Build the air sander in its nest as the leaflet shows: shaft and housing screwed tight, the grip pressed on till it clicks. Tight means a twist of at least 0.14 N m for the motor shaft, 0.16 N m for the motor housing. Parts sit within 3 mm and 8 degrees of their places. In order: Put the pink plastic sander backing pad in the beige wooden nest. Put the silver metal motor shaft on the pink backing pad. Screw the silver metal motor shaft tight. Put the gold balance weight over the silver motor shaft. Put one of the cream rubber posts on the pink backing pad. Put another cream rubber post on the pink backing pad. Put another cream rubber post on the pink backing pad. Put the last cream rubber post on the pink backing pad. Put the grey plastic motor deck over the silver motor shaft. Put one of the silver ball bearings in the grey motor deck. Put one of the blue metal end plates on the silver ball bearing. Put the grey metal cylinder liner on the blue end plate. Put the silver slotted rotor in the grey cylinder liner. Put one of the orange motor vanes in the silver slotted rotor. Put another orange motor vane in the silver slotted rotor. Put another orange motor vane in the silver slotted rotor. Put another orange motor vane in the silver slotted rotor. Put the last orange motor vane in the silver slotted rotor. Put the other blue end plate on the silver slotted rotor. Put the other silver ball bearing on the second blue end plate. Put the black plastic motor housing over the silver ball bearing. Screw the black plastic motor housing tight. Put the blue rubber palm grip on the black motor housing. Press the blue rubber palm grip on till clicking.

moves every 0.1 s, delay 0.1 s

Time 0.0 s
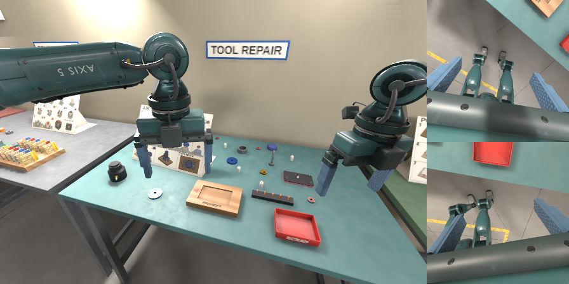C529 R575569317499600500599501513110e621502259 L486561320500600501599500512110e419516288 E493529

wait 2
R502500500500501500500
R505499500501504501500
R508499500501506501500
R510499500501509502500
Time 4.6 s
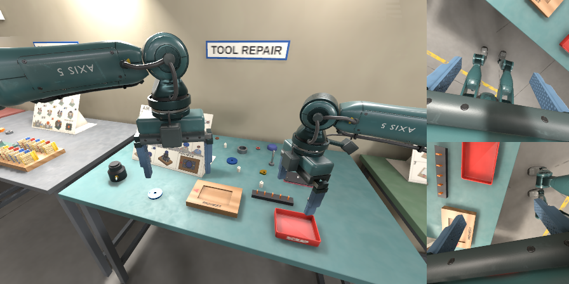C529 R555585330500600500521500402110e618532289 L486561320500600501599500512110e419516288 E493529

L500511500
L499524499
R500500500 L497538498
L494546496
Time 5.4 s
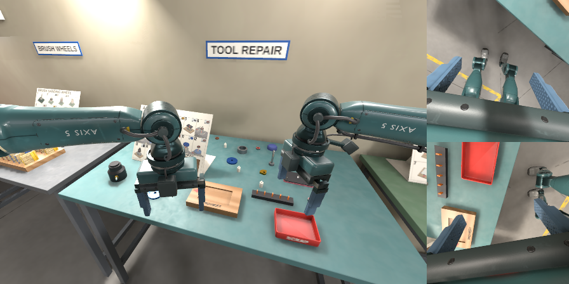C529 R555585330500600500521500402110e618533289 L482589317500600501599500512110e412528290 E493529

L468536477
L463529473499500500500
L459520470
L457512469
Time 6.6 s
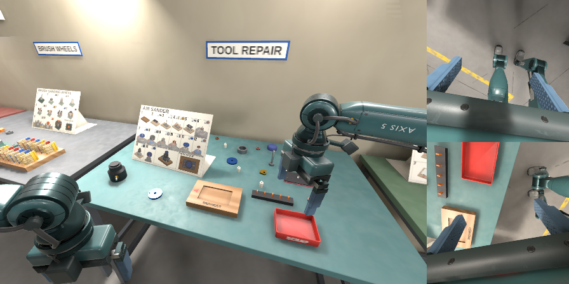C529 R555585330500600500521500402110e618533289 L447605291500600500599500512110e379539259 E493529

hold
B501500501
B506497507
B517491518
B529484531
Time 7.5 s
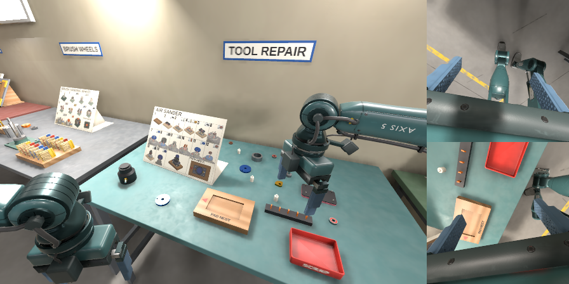C529 R555585330500600500521500402110e618533289 L447605291500600501599500512110e379539260 E493529

B558473560
B554475556
B547477549
B538481540
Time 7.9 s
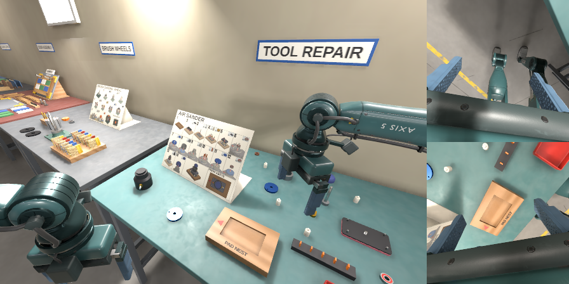C530 R555585330500600500521500402110e618533288 L447605291500600500599500512110e379539259 E493529

B527486529
B515492517
hold
hold
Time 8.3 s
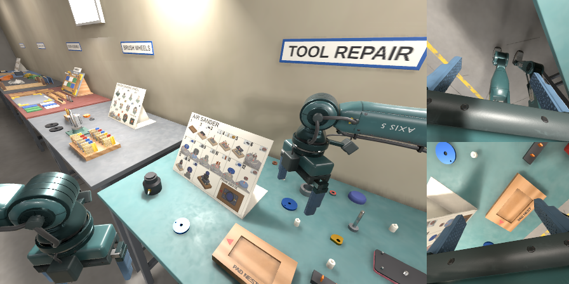C530 R555585330500600500521500402110e618532288 L447605291500600500599500512110e379539259 E493529

hold
hold
hold
hold
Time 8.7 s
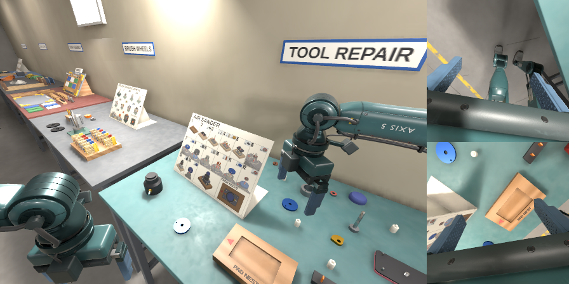C529 R555585330500600500521500402110e618533289 L447605291500600500599500512110e379539259 E493529

hold
E498502
E481515
E453538
E425560
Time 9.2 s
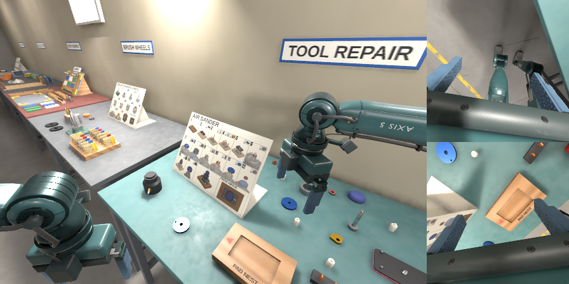C530 R554585331500600500522500402110e617532290 L446605290500600500599500514110e379539258 E493530

E413570
E424561
hold
hold
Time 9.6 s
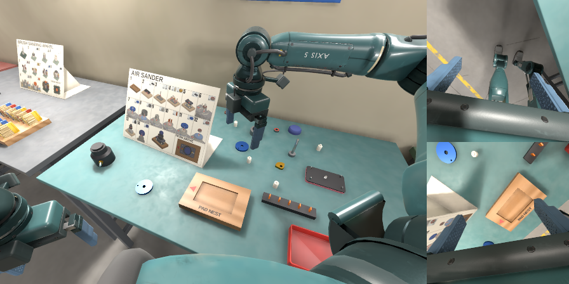C545 R518579342500600500551500414110e591526323 L428598270500600500590500544110e375533218 E475544

hold
hold
hold
hold
hold
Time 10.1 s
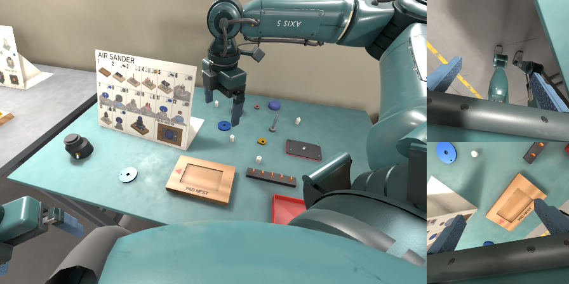C548 R509577344500600500558500419110e583525331 L425597265500600500586500551110e376531208 E470548

R503510500500501500485
R509520501500503500500
R520528502500506500500
R531529504500510500500
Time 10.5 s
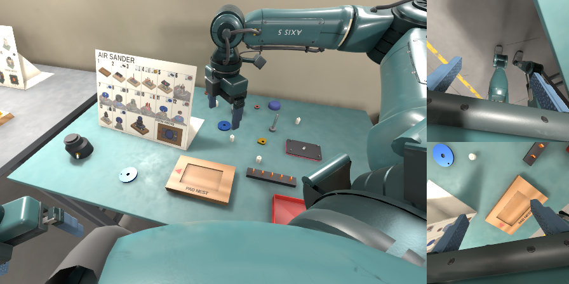C548 R512583344500600500556500417095e585527330 L425597265500600500586500551110e376531208 E470548

R540529504500512500500
R544527505500514500500
R546525505500515500500
R547523506500515500500
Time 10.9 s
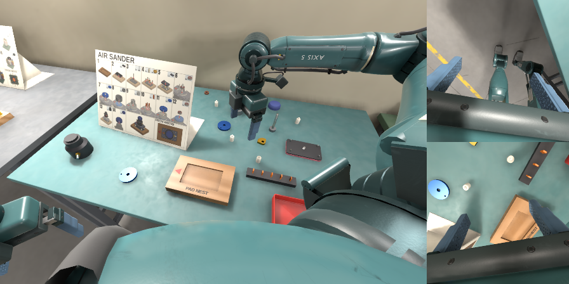C548 R528595346500600500540500408095e597533324 L425597265500600500586500551110e376531208 E470548

R549521506500516500500
R549520506500516500500
R549519506500516500500
R549519506500515499500
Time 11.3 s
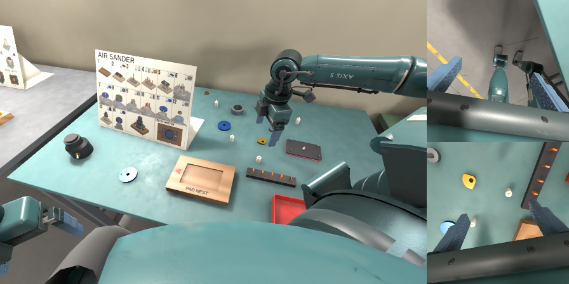C548 R548604349500600500518500402095e611539312 L425597265500600500586500551110e376531208 E470548

R549519506500515499500
R550519506500516500500
R550518506500516500500e513507473
R549518506500516499500e511507477
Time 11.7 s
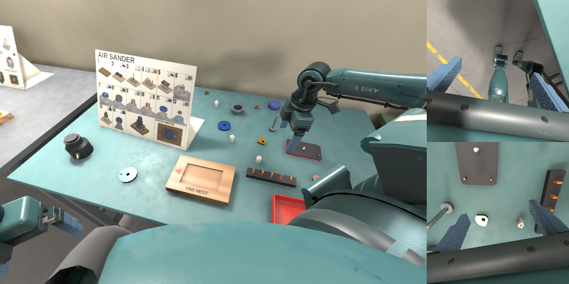C548 R569612352500600500495500400095e619542300 L425597265500600500586500551110e376531208 E470548

R546518506501514499500
R542518505500513500500
R531517503500510500500
R520514502500506500500
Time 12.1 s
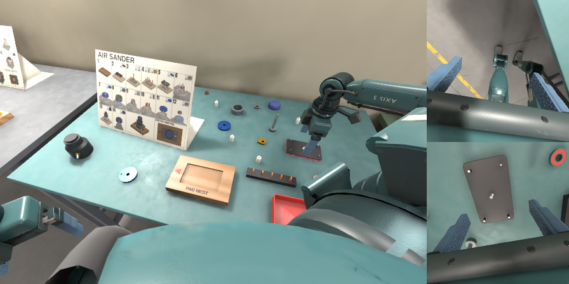C548 R587619354500600500475499403095e623544292 L425597265500600500586500551110e376531208 E470548

R509508501500503499500
R503503501
hold
hold
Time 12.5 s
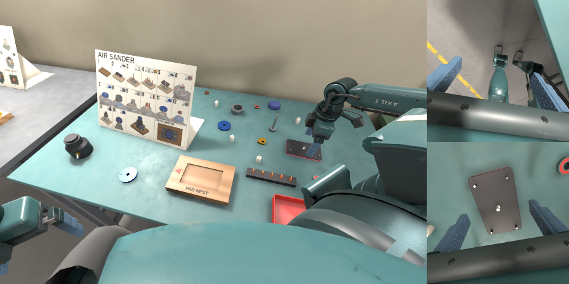C548 R590622355500600500471500404095e623543291 L425597265500600500586500551110e376531208 E470548

R497510501501499500500
R495519502500498500500
R496522502500498500500
R498518501
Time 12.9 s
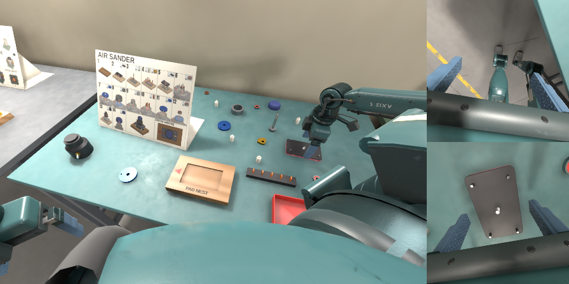C548 R589627355500600500473500404095e623543293 L425597265500600500586500551110e376531208 E470548

R500510499
R500503500
hold
R500500500500500500460
R500500500500500500460
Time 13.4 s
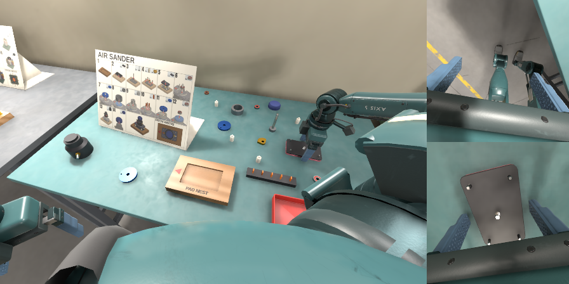C548 R589631355500600500473500404095e621543296 L425597265500600500586500551110e376531208 E470548

R500500500500500500460
R500500500500500500460
R500500500500500500460
R500500500500500500490
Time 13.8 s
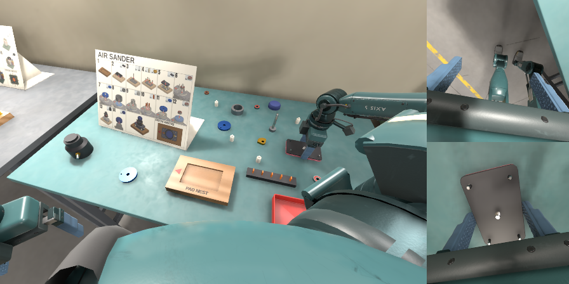C548 R589631355500600500473500404075e621543296 L425597265500600500586500551110e376531208 E470548

R500500500500500500490
R500500500500500500490
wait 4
R500492500
R498485500
R490481497
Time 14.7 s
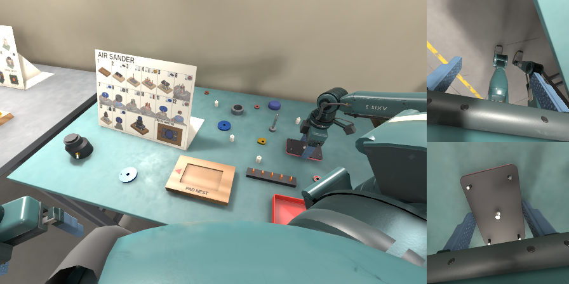C548 R589629355500600500473500404074e622543295 L425597265500600500586500551110e376531208 E470548

R481483493
R467485489
R456488486500500501500
R450490483
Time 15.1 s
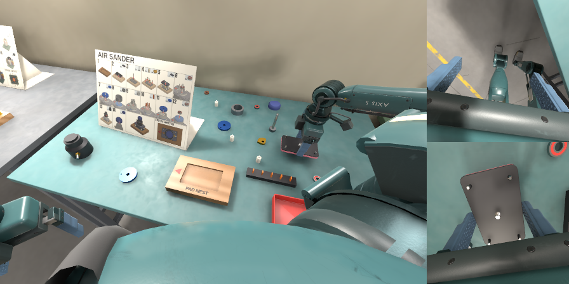C548 R579622352500600500473500404074e622543294 L425597265500600500586500551110e376531208 E470548

R448492482
R447494481499499500500
R447495482
R447496482500499501500
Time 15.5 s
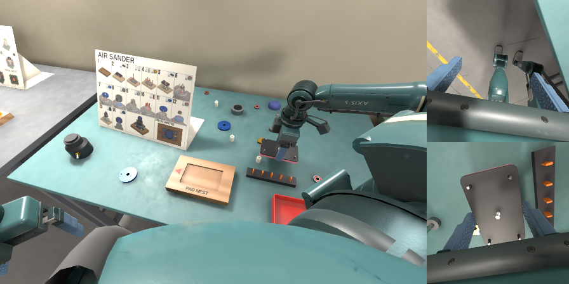C548 R558619344501600500474500403074e618542302 L425597265500600500586500551110e376531208 E470548

R447497482e474494534 Le500500499
R447498481e468491537
R447497483
R447500481499500501500
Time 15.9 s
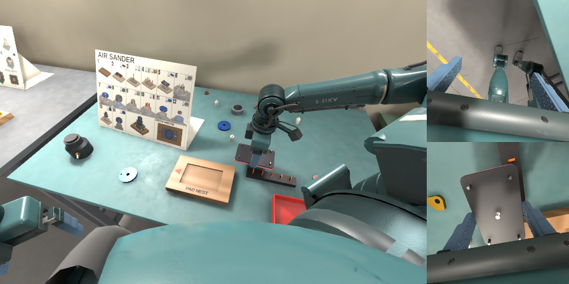C548 R536618336501600501475501403074e607540316 L425597265500600500586500551110e376531208 E470548

R447500481499499501500
R447501481
R447502482e445497528
R449504483
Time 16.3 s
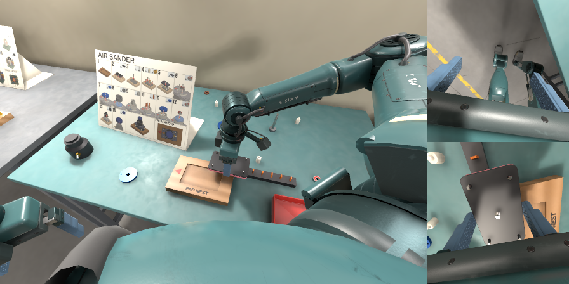C548 R514619329501600500475500403074e588539330 L425597265500600500586500551110e376531208 E470548

R454506484
R466509487
R478510492
R490507497
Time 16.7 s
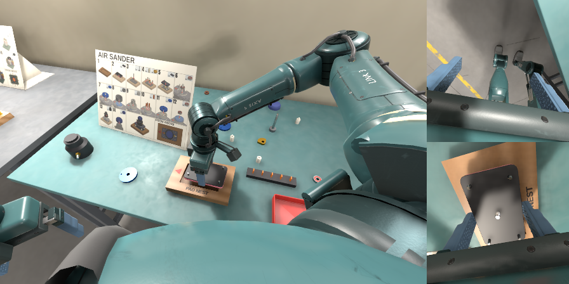C548 R497622322501600501476501403074e567540338 L425597265500600500586500551110e377531208 E470548

R497502499
hold
hold
R498501501499499500500
R497502502499498500500
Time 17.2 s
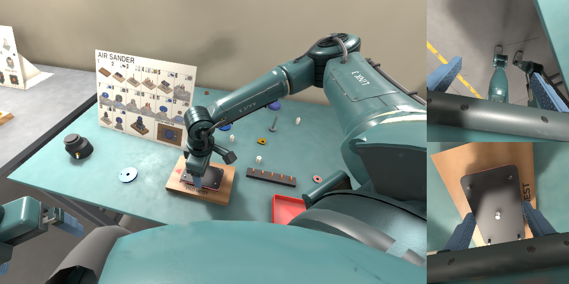C548 R496623322500600500475500403074e564541338 L425597265500600500586500551110e376531208 E470548

R498503502500498500500
R499504501
R500504500
R500504500
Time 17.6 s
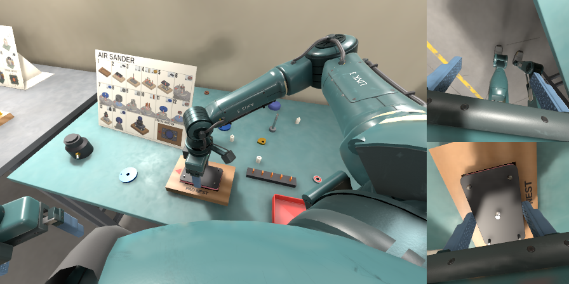C548 R495624323500600500478500403074e563542338 L425597265500600500586500551110e376531208 E470548

hold
hold
hold
R500501500
R500503500
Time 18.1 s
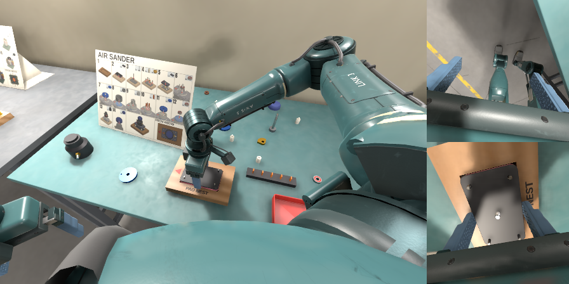C548 R495625322500600500478500403074e563542338 L425597265500600500586500551110e376531208 E470548

hold
hold
hold
R500500500500500500514
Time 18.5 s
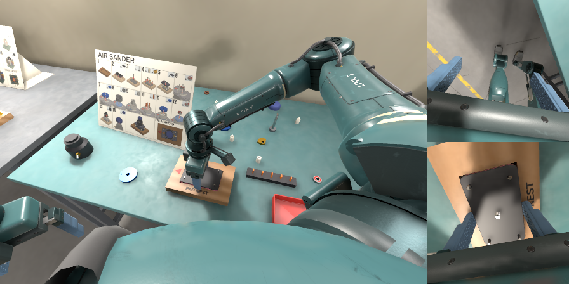C548 R495626322500600500478500403074e563543338 L425597265500600500586500551110e376531208 E470548

hold
hold
hold
R500498500
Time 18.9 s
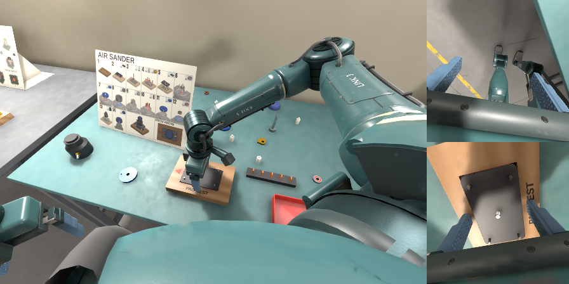C548 R495626323500600500478500403088e563543338 L425597265500600500586500551110e376531208 E470548

R500494500
R503488503500501500460
R508484508500503500460
R517482515500507500460
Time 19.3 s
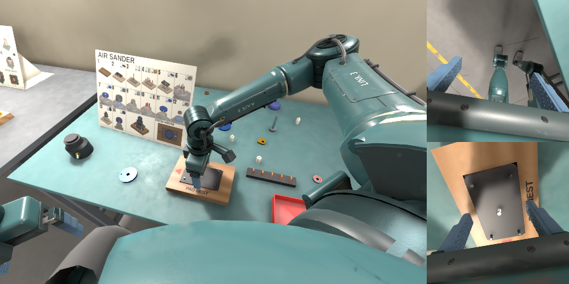C548 R496623323500600500477500403081e564542338 L425597265500600500586500551110e376531208 E470548

R527482523500512500467
R536483530500515500500e541489487
R539485533500516500500
R540487534500517499500
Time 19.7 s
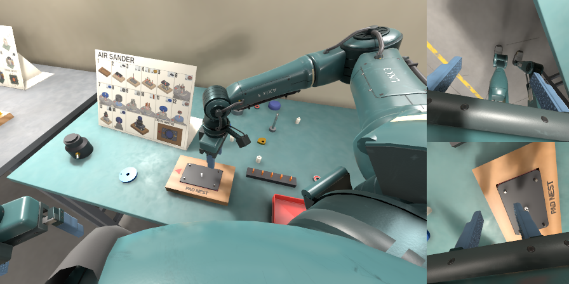C548 R507615333499600500460500408045e577537335 L425597265500600500586500551110e376531208 E470548

R541488535500517499500
R541490535500517499500
R542490535500517499500
R541491535501517500500e524498483
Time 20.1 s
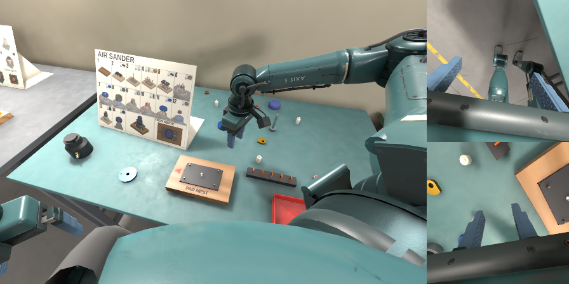C548 R524610348500600499439500421044e592536327 L425596265500600500586500551110e376531208 E470548

R542492535501517500500
R542493535500517499500
R542494536500517499500
R541495536500517499500
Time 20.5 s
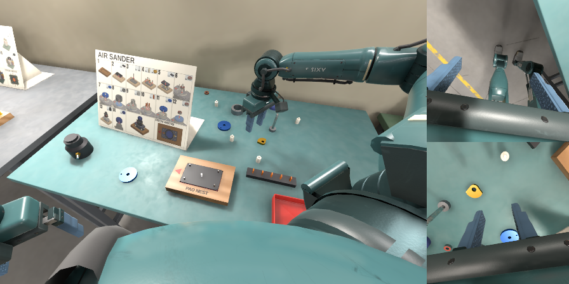C548 R541607363500600500421500438044e601537321 L425597265500600500586500551110e376531208 E470548

R542496535500517499500
R541498534501517499500
R539500533501516500500
R533503527501513500500
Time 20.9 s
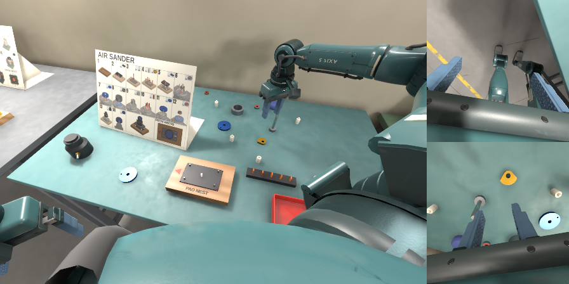C548 R558605377500600500409500459044e604537319 L425597265500600500586500551110e376531208 E470548

R524507519500510499500
R513507511500506499500
hold
hold
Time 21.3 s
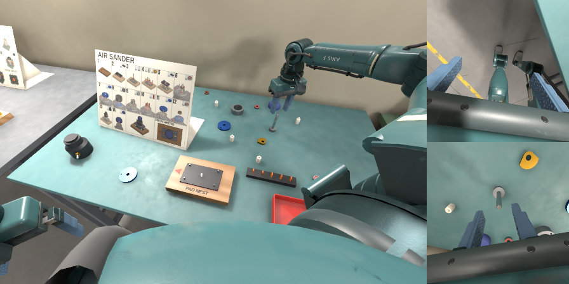C548 R566608384500600499404500471044e603538320 L425597265500600500586500551110e376531208 E470548

R500500500
hold
R499505499
R498513497e498499500
R498524496
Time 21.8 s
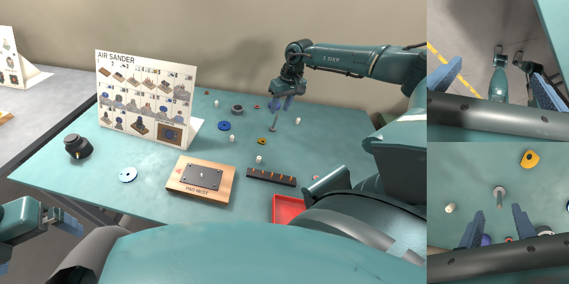C548 R566608384500600500404500471044e603538320 L425597265500600500586500551110e376531208 E470548

R498535498
R500540498
R500537499
R500529500
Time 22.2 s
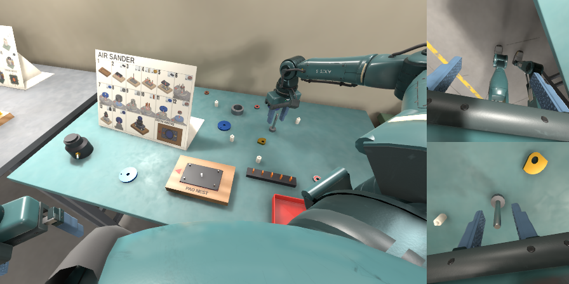C548 R566621383501600500404500471044e600540322 L425597265500600500586500551110e376531208 E470548

R500521500
R500512500
hold
R500501500
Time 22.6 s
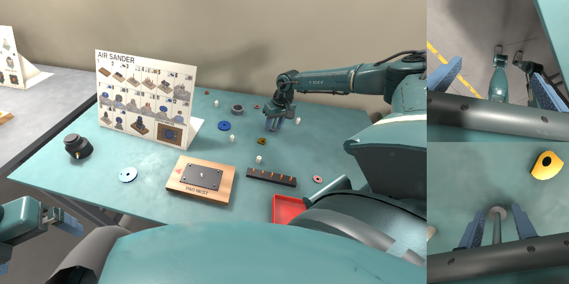C548 R566631383500600500404500471044e598543324 L425597265500600500586500551110e376531208 E470548

R500500500500500500460
R500500500500500500460
R500500500500500500460
R500500500500500500467
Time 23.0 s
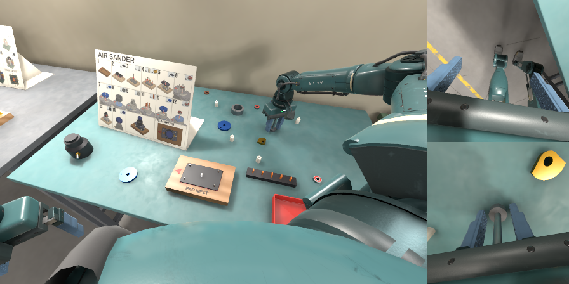C548 R566631383500600500404500471033e598543324 L425597265500600500586500551110e376531208 E470548

hold
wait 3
R500492500
R499485499500498500500
R494482496500490500500
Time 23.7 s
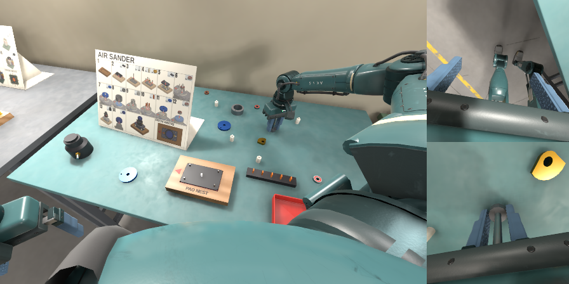C548 R566630383500600500404500471027e598543323 L425597265500600500586500551110e376531208 E470548

R488485490500481500500
R480487485500470500500
R477490481500461500500e505495497
R474492479499456500500e502494499
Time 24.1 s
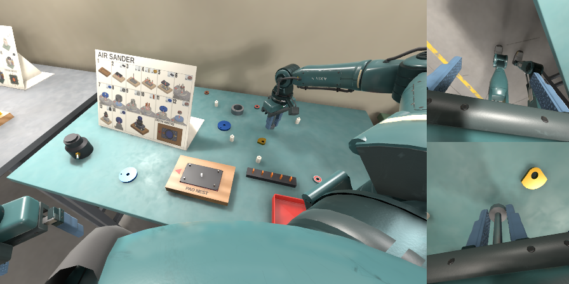C548 R561624379500600500415501448027e601541321 L425597265500600500586500551110e376531208 E470548

R473493477499455500500
R472493477499455500500
R472494477500455501500
R472494478500455501500
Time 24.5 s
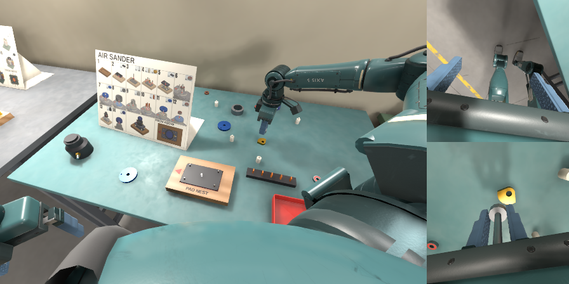C548 R551621370501600500463500407027e601540321 L425597265500600500586500551110e376531208 E470548

R473495477500455500500
R473496477499454500500e492496506 Le500501500
R473496477499455500500
R472496477500455500500
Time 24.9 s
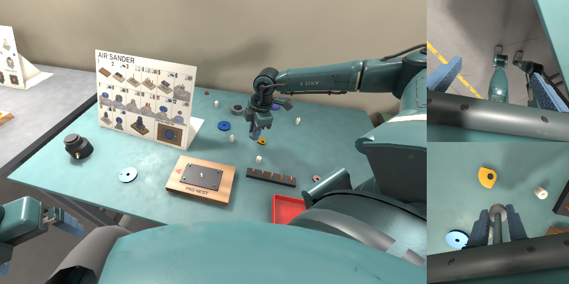C548 R539619361500600500528500404027e600539323 L425597265500600500586500551110e376531208 E470548

R473497477500455500500
R473497477500454500500
R473497478500455500500e484496510
R472497477500455500500e483495511
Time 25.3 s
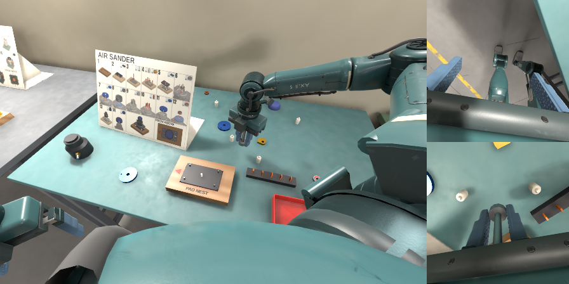C548 R528618351500600500580500440027e595539326 L425597265500600500586500551110e376531208 E470548

R473497477500455500500e481497511
R473498477499454500500e481498511
R473498477499454500500e479498511
R473499477500455501500e476496511
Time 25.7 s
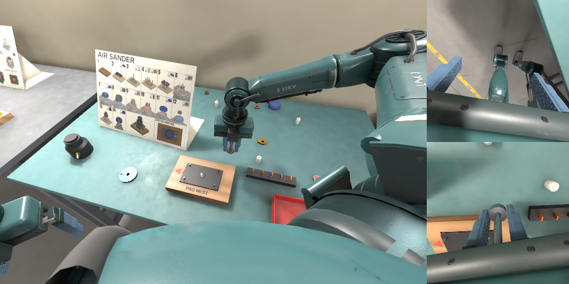C548 R517616342501600500600499502027e587537330 L425597265500600500586500551110e376531208 E470548

R473499477500455501500e474496511
R473500477500455501500
R473501478500455500500
R474502479500457500500
